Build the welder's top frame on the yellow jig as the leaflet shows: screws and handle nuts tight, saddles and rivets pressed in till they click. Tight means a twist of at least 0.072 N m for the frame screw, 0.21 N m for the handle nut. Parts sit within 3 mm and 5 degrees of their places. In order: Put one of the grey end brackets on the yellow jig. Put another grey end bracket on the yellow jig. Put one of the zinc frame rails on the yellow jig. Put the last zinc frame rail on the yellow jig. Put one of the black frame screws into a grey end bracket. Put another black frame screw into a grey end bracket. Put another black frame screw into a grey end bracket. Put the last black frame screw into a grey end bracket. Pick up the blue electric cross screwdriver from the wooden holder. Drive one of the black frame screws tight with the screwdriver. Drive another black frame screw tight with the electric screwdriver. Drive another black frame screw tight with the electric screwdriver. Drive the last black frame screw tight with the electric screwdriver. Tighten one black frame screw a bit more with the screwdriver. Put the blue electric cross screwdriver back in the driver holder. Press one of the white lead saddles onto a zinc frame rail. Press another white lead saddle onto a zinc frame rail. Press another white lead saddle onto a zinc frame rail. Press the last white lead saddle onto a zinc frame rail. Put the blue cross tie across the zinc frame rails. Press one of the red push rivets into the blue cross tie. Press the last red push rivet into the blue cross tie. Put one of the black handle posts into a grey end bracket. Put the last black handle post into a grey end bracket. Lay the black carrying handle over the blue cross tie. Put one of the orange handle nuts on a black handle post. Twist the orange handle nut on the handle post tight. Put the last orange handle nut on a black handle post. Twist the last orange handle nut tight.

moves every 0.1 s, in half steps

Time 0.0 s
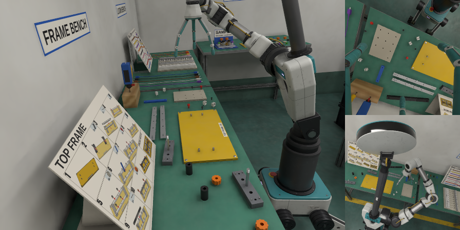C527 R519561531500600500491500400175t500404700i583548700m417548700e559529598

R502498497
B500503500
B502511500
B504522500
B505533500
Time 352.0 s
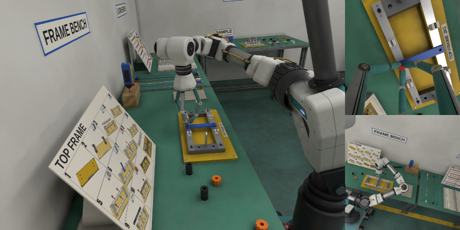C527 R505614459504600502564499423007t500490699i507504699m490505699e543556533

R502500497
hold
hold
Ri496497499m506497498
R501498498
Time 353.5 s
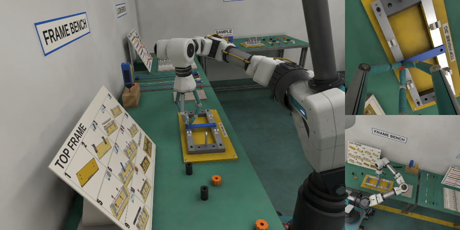C527 R505615459504600502564499423003t500491698i506503699m492505698e542557533

R502500497
Rm503497499
hold
hold
R501498498
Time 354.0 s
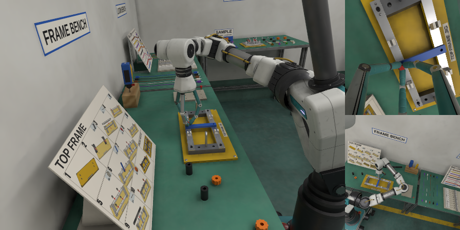C527 R505615459504600502564499423004t500491698i506503699m492505699e542557533

R501500498
hold
R501502498
hold
R501502498
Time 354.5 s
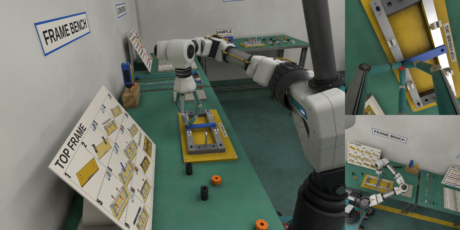C527 R505616459504600502564499423004t500491698i506503699m492505699e542557534

hold
hold
hold
hold
R504498498
R504500498
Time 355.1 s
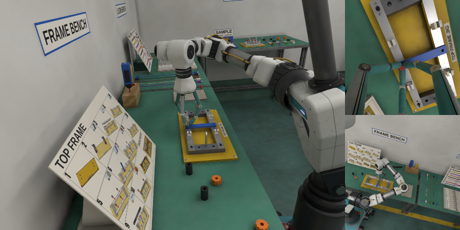C527 R505616459504600502564499423004t500491698i506503699m492505699e542558534

R504502498
hold
R501504498
hold
R501506498t500503499i497499499m504497498
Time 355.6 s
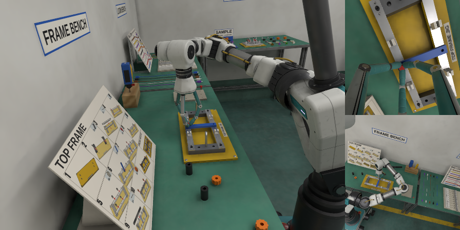C527 R505616459504600502564500423003t500491698i506503699m492504698e543558534

R501508498t500504499i496499499m505497498
R501510498
hold
R501512498
R501512498501500498500
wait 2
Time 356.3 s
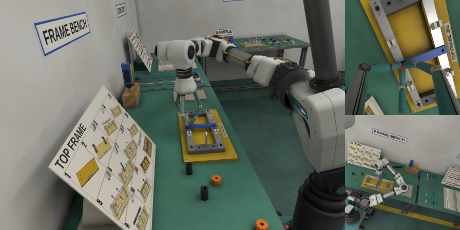C527 R505616459504600503564500423003t500491698i505503698m492504698e542558534

R503510500
R503506500
R503502500
R503498500
hold
hold
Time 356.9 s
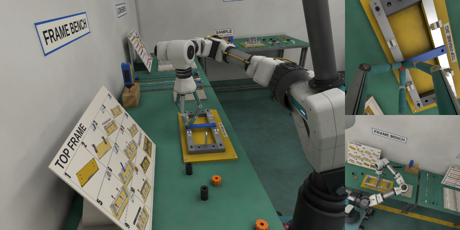C527 R505616459504600503564499423003t500492698i505503699m492505698e542558534

Rt500502499i498499499m504497499
Rt500501500i499500500m501499500
Rt500499500i501500500m499500500
Rt500499500i501501500m499501500
Rt500498500i502501500m498501500
Rt500497500i502502500m498502500
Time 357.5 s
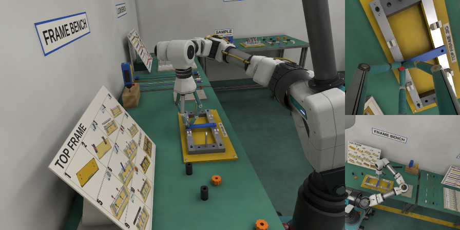C527 R505616459504600503564499423006t500490698i506504699m491505698e542558534

Rt500494500i506504500m495503500
Rt500492501i507504501m493504501
Rt500493501i506503501m492505502
Rt500498501i504502501m493504502
Ri504502501m499500501
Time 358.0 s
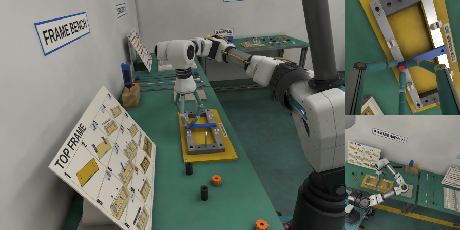C527 R505616459504600503564499423024t500482699i512508699m481511700e542558534

Ri504502501m503498500
Ri504502501
Ri504501501
hold
Ri504501501
hold
R500494497498500503500
R500488497497500505500e513496509
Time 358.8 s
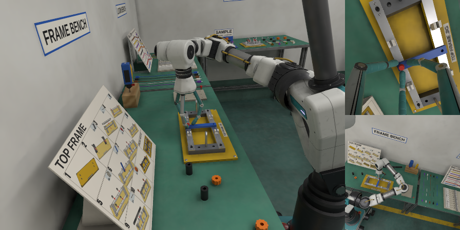C527 R505616459504600502564499423023t500482700i516509700m485509700e543558534

R500482497495500507500
R501480498495500507500i498500500
R502486497i497499499
R502492497
hold
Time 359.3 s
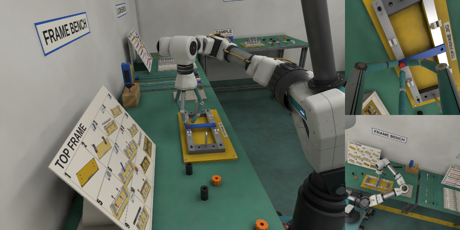C527 R505614459500600500564500423022t500482700i515509699m485509700e545557535

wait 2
Rt500503500i498499500m503499500
Rt500505500i496498500m504498500
Rt500505500m504498500
Rt500505500i496498500m504497500
Rt500505500i496498500m504497500
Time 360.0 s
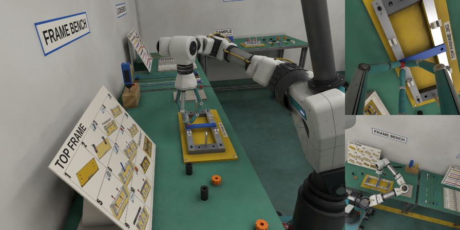C527 R505614459500600500564500423012t500488700i511507699m489506700e545557535

Rt500505500i496498500m504497500
Rt500505500i496498500m505498500
Rt500505500i496498500m505498500
Rt500504500i496498500m505498500
Ri496497500
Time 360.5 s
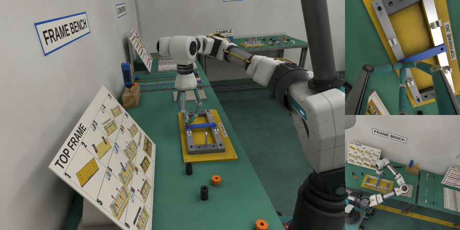C527 R505614459500600500564500423000t500495700i506504700m494504700e545557535

Rt500504498i496497498m505497497
Rt500508496i491495496m510494495
hold
hold
Ri492495496m509494496
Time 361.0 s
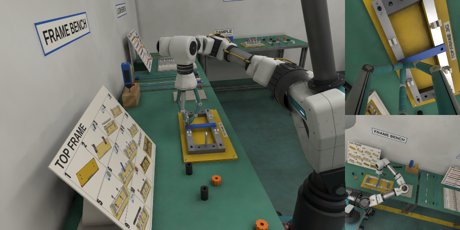C527 R505614459500600500564500423000t500496699i505504699m495504700e545557535

hold
hold
hold
hold
R502498501
hold
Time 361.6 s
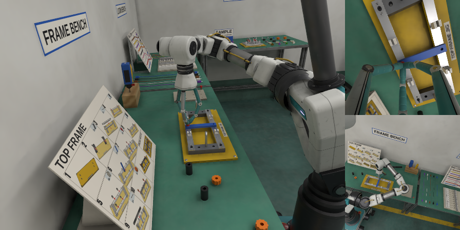C527 R505614459500600500564500423000t500496699i505504699m495504700e545557535

R502500501
R500502500
R501504498t500507498
R501506498
R503506500
